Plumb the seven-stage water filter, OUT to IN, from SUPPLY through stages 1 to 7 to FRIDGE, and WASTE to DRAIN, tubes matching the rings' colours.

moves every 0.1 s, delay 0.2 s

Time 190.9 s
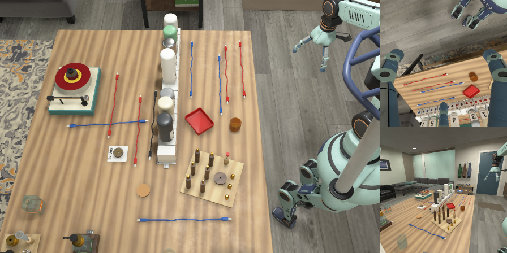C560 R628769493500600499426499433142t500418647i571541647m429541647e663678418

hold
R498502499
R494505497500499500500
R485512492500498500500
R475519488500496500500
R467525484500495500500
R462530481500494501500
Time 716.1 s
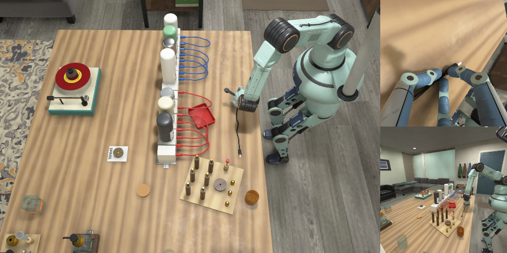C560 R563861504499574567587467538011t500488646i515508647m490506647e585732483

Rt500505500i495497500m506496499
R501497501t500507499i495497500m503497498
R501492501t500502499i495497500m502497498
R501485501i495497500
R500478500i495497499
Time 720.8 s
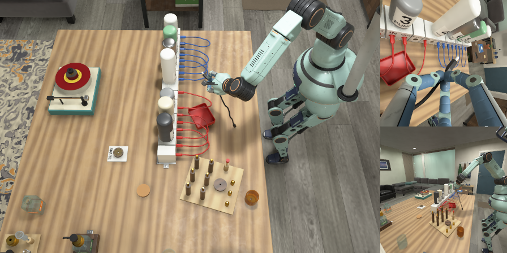C560 R521799481455563564552461576000t500494645i504505644m493508646e601708488

R486541534503477503500
R487541535501477500500
R486540535499478498500
R485542536497477494500
R485540535496478492500
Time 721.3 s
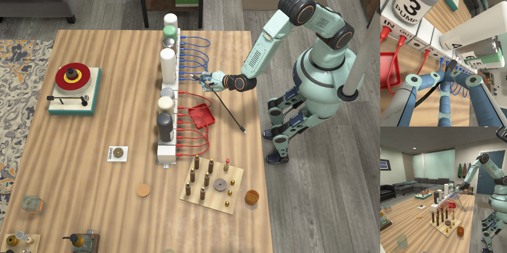C560 R513821498430557543520458588000t500494645i504505644m493508646e595709495

R487537533496480491500
R488537529497482491500
R489534521498487494500
R492530513499491496500
R494524505
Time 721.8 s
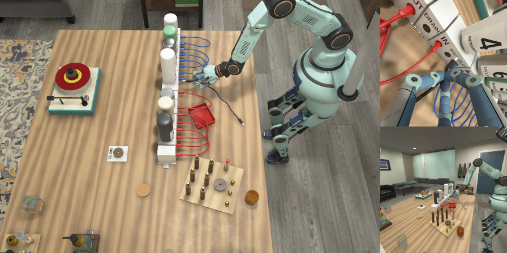C560 R506842514429569513482464591000t500494645i504505644m493507646e583717513

R496518501
R498511499
R499505499
R499502500
hold
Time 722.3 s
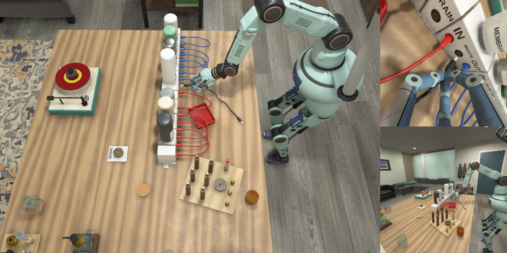C560 R504853516430571509476465590000t500494645i504505644m493507646e576726517

R500500500
hold
hold
R499499500500498502500
R498499499501497504500
R498499499501496505500
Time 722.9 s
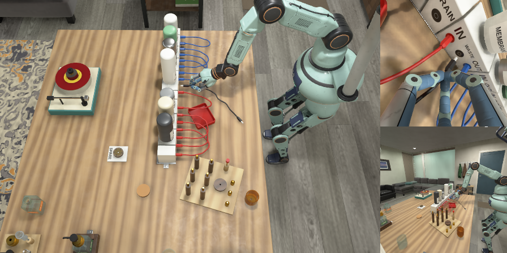C560 R503853516430570509475465590000t500494645i504505644m493507646e576726517

R498499499500496504500
R497500501500498503500
R496502502
R496503502
R496503502
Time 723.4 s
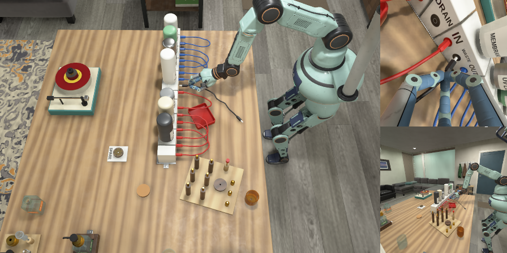C560 R502853516424565505473462589000t500494645i504505644m493507646e575728518

R495501501
R494499499
R494498499
R493499499
R492499500m515488488
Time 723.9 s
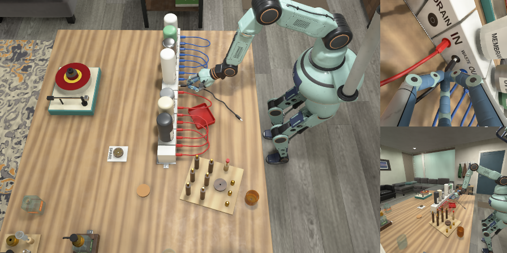C560 R500853516425565505473462589000t500494645i504505644m493508646e574729518

R491499500m515488487
R492500500
R491500500
R489500500m516487487
R488499500
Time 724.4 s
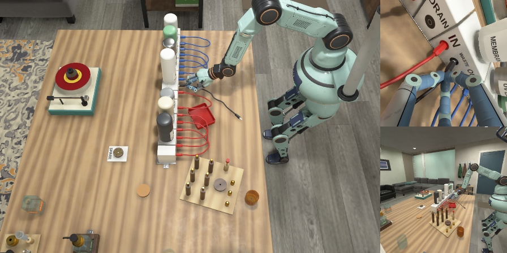C560 R498853516425566505473462589000t500495644i504505643m493508645e574730518

R487499500m516487487
R485499500
R486500500m517488486
R487499500
R485498500m518489486
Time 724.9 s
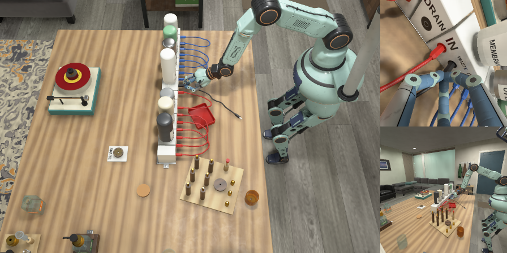C560 R495854516425566505473462589000t500494645i504504643m491505644e574731518

R483499500
R482499500m519490486
R481499500500500501500i494492495m521491485
R498502500500500500500i492489494
Ri491486492m523494485
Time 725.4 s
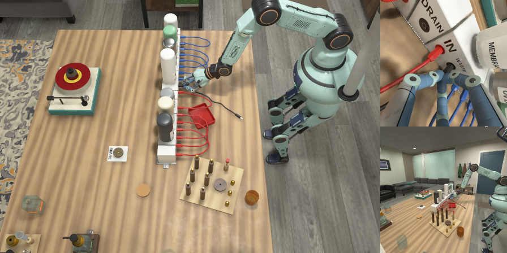C560 R494853516426567505472463589000t500492645i501503640m489502643e573731518

Ri494491494m522494485
Ri496494496m522493485
Ri498496497
hold
R498501500i498496498
